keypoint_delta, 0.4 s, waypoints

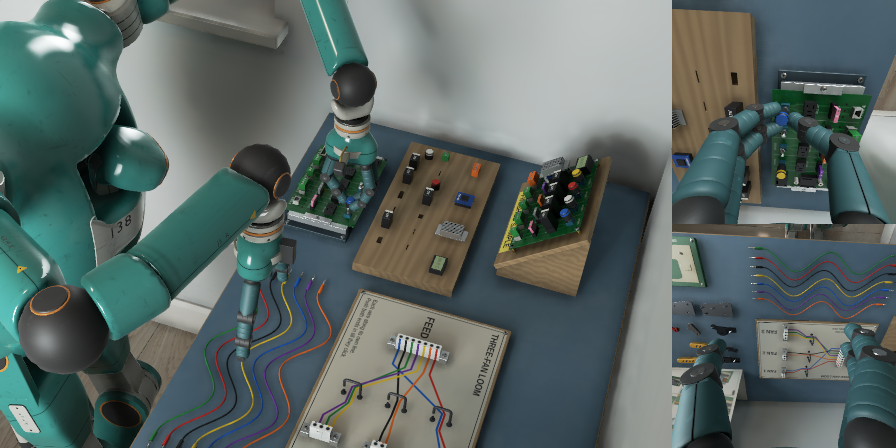R -49 1096 1016, 0 100 0, 24 0 97, 126, tips 0 -75 146, 12 74 147, -12 74 147. L 86 1292 1469, 3 100 -4, -94 4 33, 5, tips 0 12 145, 12 -11 147, -12 -8 146. Base. Camera 1357, 3 68 73, 100 -5 0

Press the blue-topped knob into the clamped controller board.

R500500500 L498502502503500499495500502t500490496i500509496m500507497 B500500500
